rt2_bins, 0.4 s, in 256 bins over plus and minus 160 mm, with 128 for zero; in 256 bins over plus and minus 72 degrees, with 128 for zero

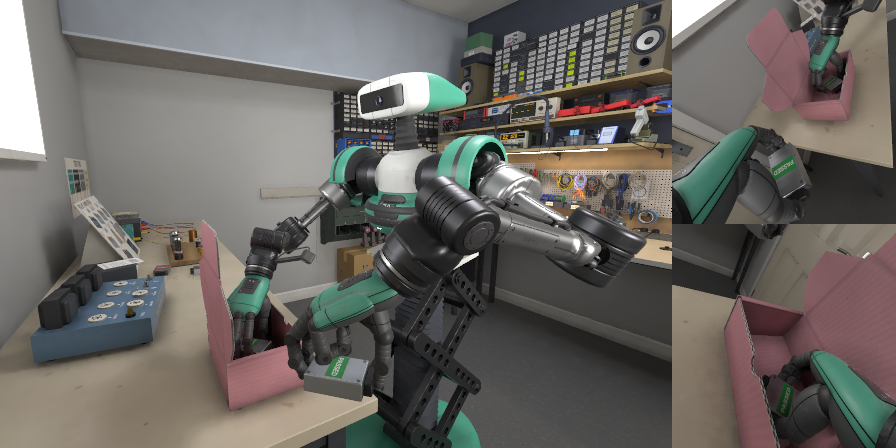R 538 32 23, 2 1 -100, 80 60 3, 48, tips 15 14 125, 24 77 126, 6 77 126, -10 43 56, -22 42 51. L 556 337 139, 3 -3 -100, -61 79 -4, 72, tips 15 -4 124, 24 -92 125, 6 -92 125, -10 -42 56, -22 -42 51. Base. Camera 773 605 371, -61 -78 -17, -79 61 -1

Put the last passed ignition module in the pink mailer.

0 128 128 128 128 128 128 95 128 123 128 128 133 128 128 133 128 128 127 134 128 125 132 128 128 128 128 128 128 102 128 128 128 128 128 128 128 128 128 128 128 128 128 128 128 128 128 128
